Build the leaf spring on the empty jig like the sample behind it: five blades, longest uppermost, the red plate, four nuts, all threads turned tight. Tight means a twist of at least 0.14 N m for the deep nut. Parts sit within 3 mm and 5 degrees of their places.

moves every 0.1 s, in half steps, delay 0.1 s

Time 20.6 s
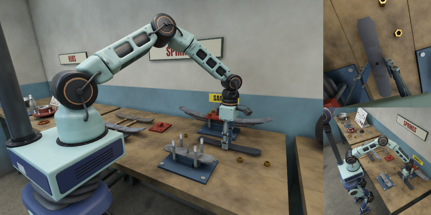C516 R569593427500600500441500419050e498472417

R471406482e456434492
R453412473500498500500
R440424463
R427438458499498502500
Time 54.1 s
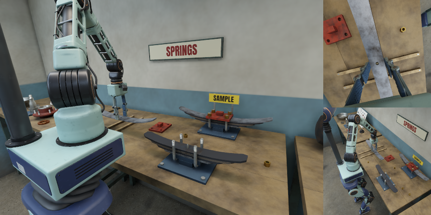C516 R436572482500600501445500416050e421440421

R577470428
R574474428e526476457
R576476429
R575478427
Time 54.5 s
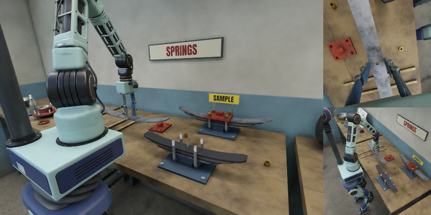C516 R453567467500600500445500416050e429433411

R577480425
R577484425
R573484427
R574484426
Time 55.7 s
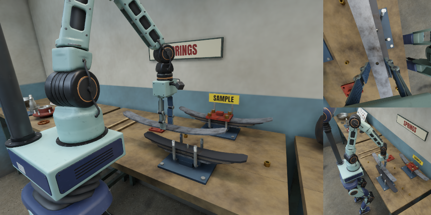C516 R502563416499600500445500416050e448428393

R566496428
R557498438
R539500456
R523500474
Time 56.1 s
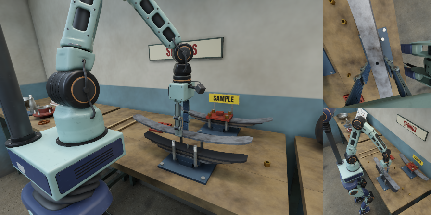C516 R516563401499600501445500416050e457430393

R509496489
hold
hold
hold
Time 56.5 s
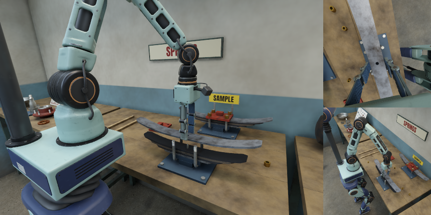C516 R519564397500600500445500417050e459430394

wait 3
R500500500
R501508498
R499512497
R498514499
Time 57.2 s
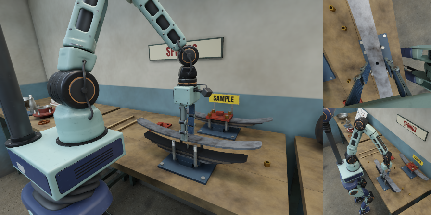C516 R519566397500600500445500417050e460431395

R498522499
R498530499
R500528500
R498520499
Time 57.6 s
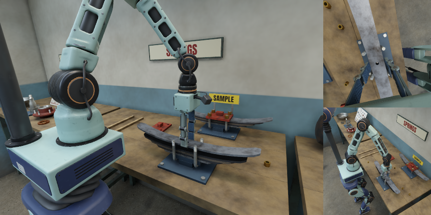C516 R519573397500600500445500417050e465434397

R498506499
hold
hold
R500502500500500500516
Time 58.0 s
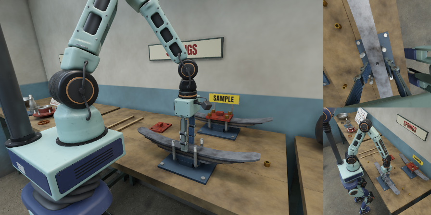C516 R519576397500600500445500417050e468435398

hold
hold
R497500501
hold
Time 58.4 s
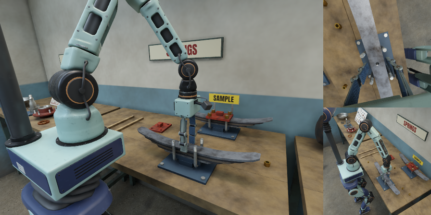C516 R520576397500600500445500417066e468435399

R500498500
R501496498
R500486500e487496502
R499474502
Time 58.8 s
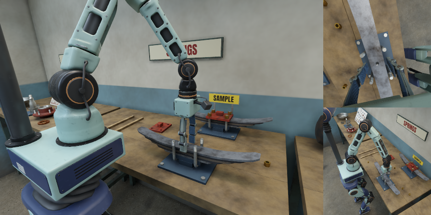C516 R519576397500600500445500417066e468435398

R497454512500506500500
R494436525500512500500
R486438550500522500500
R478446574500532500500
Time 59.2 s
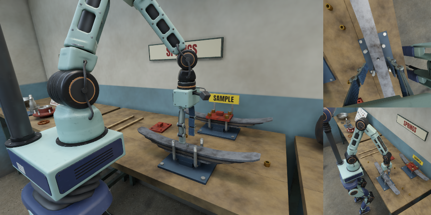C516 R519566399500600500441500419066e460431396

R473466589498540499500
R472482595498544499500
R470496599499544502500e477510545
R470506599502546501500e479516553
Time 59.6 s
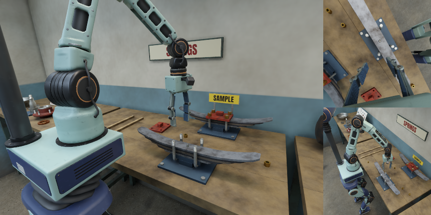C516 R513558418501600500421500439066e450430398

R471512597502546501500
R471516597502544501500
R471522597500544500500
R471524597501544498500
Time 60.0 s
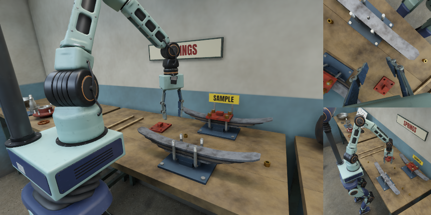C516 R506560439500600500405500469066e446434410

R472526595503542499500
R473530594503542499500e476544565
R472534595500544500500
R472536595500544500500
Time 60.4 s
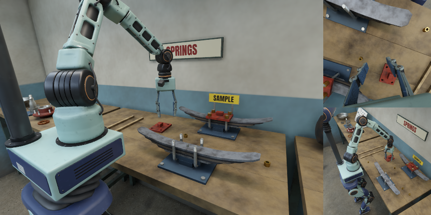C516 R500566461500600500400500502066e441442425

R473536589503542499500
R473536589503540499500
R475538583503536499500
R479536569503532499500
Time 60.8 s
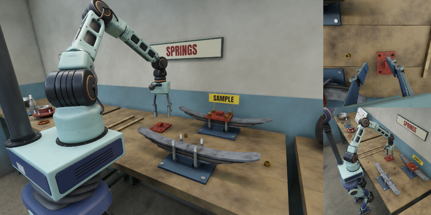C516 R494574481500600499406500534066e436455438

R486528545502522501500
R493518526502512501500
R500508512
hold
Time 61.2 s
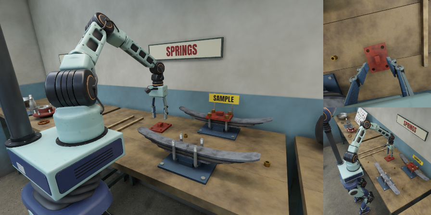C516 R490581493500600499413500550066e435464445

R501498498501500498500
hold
R500500500
hold
